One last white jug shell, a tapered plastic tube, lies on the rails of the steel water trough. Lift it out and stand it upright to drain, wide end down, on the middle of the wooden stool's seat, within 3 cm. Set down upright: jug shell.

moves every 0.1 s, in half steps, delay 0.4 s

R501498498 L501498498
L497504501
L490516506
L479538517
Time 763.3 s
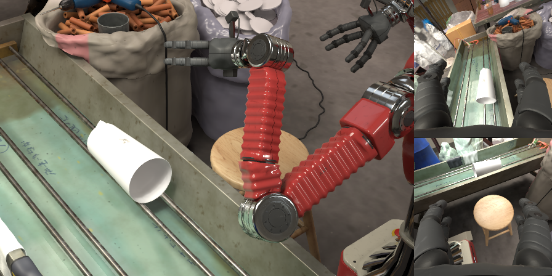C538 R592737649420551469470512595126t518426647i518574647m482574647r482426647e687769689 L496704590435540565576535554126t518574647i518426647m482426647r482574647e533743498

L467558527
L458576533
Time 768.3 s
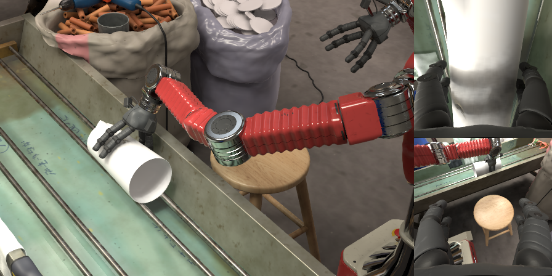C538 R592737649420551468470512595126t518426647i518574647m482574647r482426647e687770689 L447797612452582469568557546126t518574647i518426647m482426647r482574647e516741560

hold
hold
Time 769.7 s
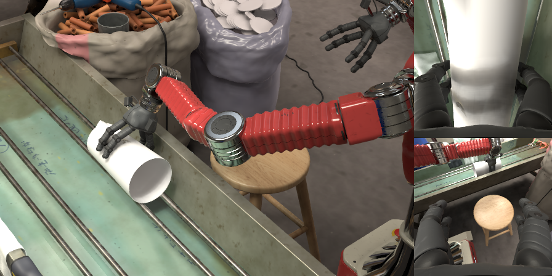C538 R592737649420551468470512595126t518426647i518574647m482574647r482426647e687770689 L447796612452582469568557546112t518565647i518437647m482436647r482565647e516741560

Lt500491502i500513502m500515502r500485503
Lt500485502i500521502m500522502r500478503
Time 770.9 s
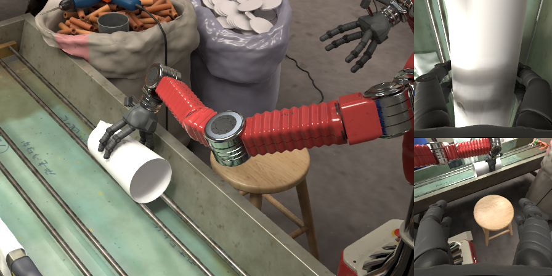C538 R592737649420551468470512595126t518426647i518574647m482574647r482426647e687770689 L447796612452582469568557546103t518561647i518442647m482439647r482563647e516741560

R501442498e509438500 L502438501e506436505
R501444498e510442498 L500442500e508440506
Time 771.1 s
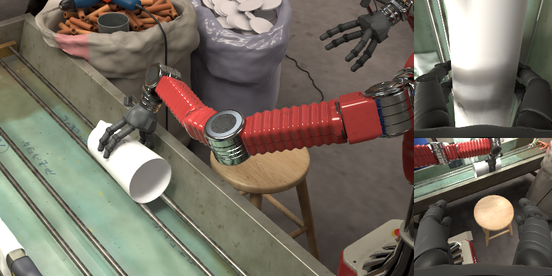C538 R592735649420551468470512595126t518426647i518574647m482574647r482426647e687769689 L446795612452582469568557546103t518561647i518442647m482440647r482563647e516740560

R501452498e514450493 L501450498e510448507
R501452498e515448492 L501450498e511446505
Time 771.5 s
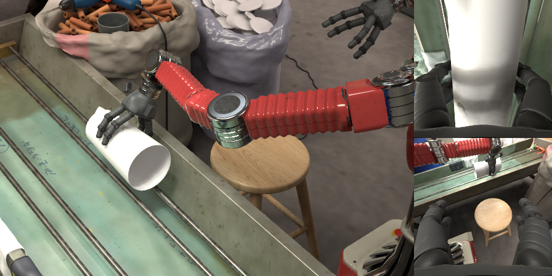C538 R592724649420551469470511595126t518426647i518574647m482574647r482426647e689757689 L447783613452582469567557547103t518561647i518442647m482440647r482563647e517728560

R501458498e513454491 L502456501e512450508
R501458498e513454491 L501456498e512452508
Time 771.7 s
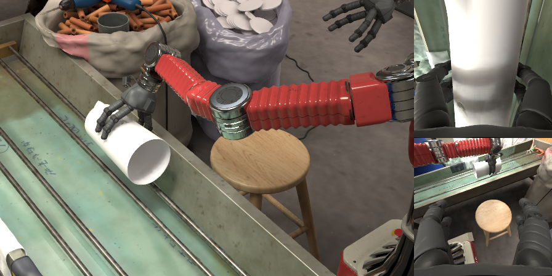C538 R592720649420551469470511595126t518426647i518574647m482574647r482426647e690752689 L446779612452582469568557546103t518561647i518442647m482440647r482563647e518723561

R500456500e511452492 L501454498e512450508
R500456500e512452493 L501456498e513450510
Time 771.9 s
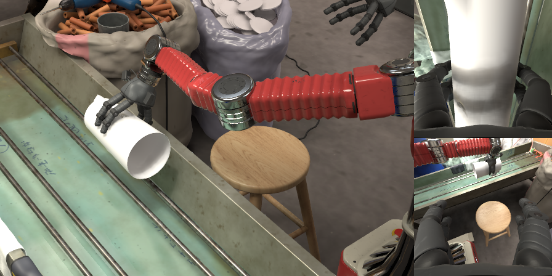C538 R592716649420551469470511595126t518426647i518574647m482574647r482426647e691746688 L446775612452582469568557546103t518561647i518442647m482440647r482563647e519717562

R501458498498500499500e512454493 L503458499e513450510
R500456500e512452493 L503458499e514450513
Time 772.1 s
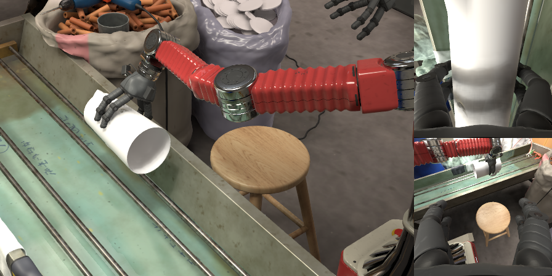C538 R593712649420551469470511595126t518426647i518574647m482574647r482426647e692741687 L447771613452582469568557546103t518561647i518442647m482440647r482563647e520712563

R502464501e516456490 L501466498e515452516
R500476500e517466488 L501476498e516460518
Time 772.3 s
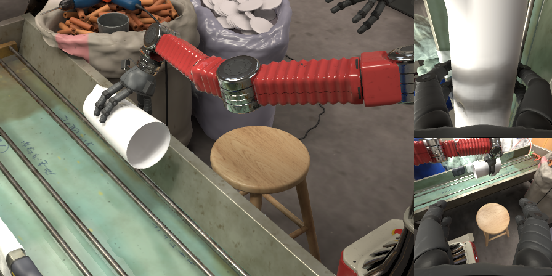C538 R592707649420551469470510595126t518426647i518574647m482574647r482426647e694736687 L446765612452582469568557547103t518561647i518442647m482440647r482563647e522707564

Re512484493 L503490499498500499500e509480513
L503498499
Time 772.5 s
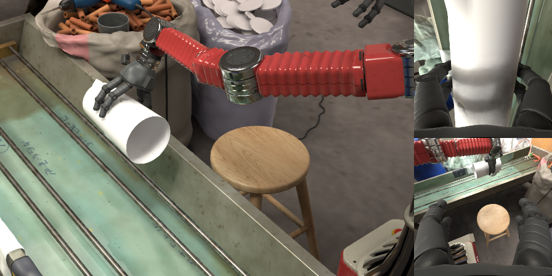C538 R592703649420551469470511595126t518426647i518574647m482574647r482426647e695731686 L447762613452582469568557546103t518561647i518442647m482440647r482563647e523702565

hold
R503492499500500500500
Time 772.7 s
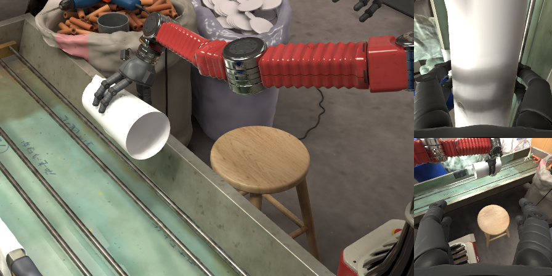C538 R592699649420551469470511595126t518426647i518574647m482574647r482426647e696726685 L446759612452582469568557546103t518561647i518442647m482440647r482563647e524697566

hold
L502492501
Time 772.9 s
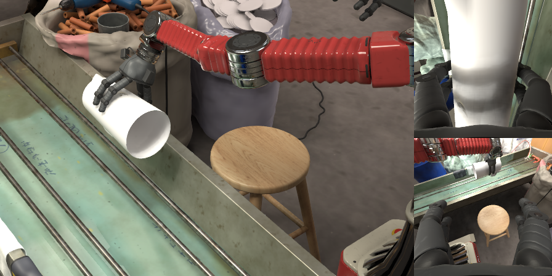C538 R592699649420551469470511595126t518426647i518574647m482574647r482426647e697724684 L447759612452582468568557546103t518561647i518442647m482440647r482563647e526694568

L510482511504504502500
R501496498 L521470521508508502500
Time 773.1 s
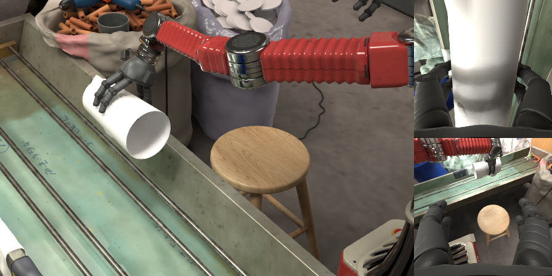C538 R592699649420551469470512595126t518426647i518574647m482574647r482426647e697724684 L447759612452582468568557546103t518561647i518442647m482440647r482563647e526694568

L528462529515516501500
L533464529520524500500
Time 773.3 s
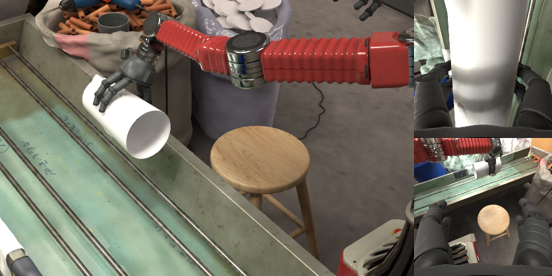C538 R592699649420551469470512595126t518426647i518574647m482574647r482426647e697724684 L447759612452582468568557546103t518561647i518442647m482440647r482563647e526694568

L536468528526528501500
L538470527527530499500
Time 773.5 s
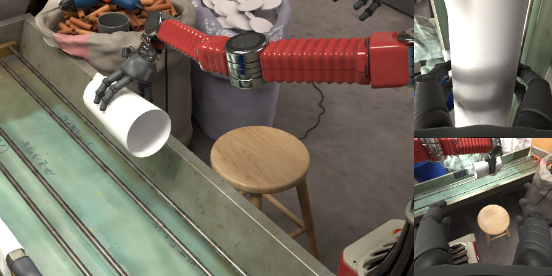C538 R592699649420551469470512595126t518426647i518574647m482574647r482426647e697724684 L447758613452582469568557546103t518561647i518442647m482440647r482563647e525694567

L541472526527530499500
L541474526527530499500
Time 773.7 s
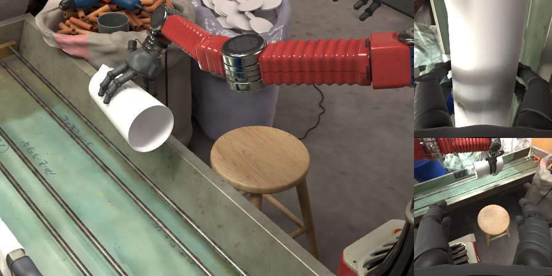C538 R592699649420551469470512595126t518426647i518574647m482574647r482426647e697724684 L451754617449583478571555544103t518561647i518442647m482440647r482563647e523693562

L544480523529530498500
L546482524530528497500
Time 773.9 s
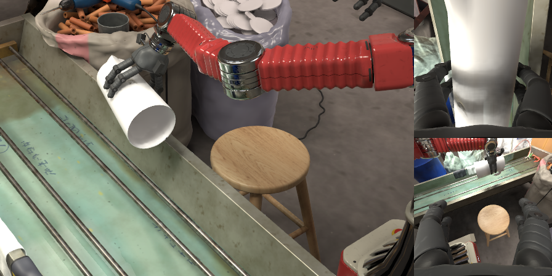C538 R592699649420551469470512595126t518426647i518574647m482574647r482426647e697724684 L454751621447584491575551542103t518561647i518442647m482440647r482563647e521692554

L549484523529528496500
L551486522529528494500
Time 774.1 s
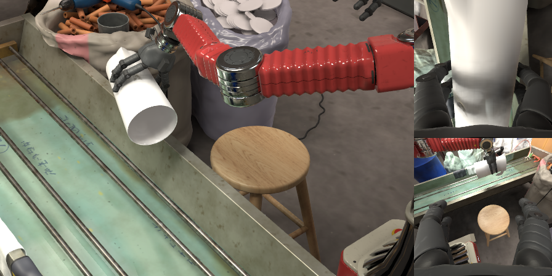C538 R592699649420551468470512595126t518426647i518574647m482574647r482426647e697724684 L458749624447585505579548538103t518561647i518442647m482440647r482563647e520691547

L552490520531528495500
L555494519532526493500
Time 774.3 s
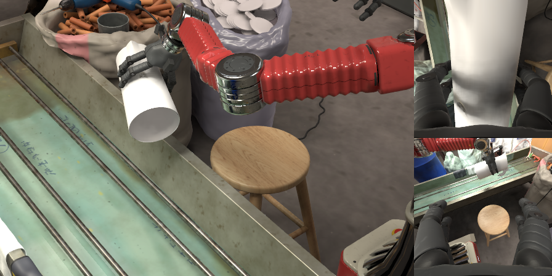C538 R592699649420551468470512595126t518426647i518574647m482574647r482426647e697724684 L462747626448584515582545535103t518561647i518442647m482440647r482563647e520691540

L559498519532524493500
L561500520533524491500
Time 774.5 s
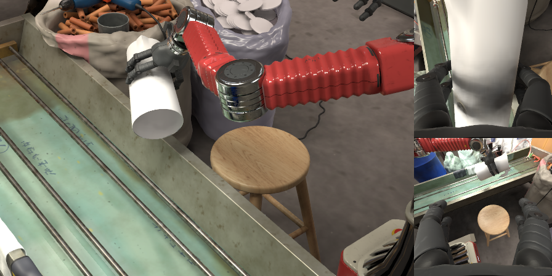C538 R592699649420551468470512595126t518426647i518574647m482574647r482426647e697724684 L468746630452582532587539530103t518561647i518442647m482440647r482563647e520691534

L565502517535522492500
L566506516535518492500
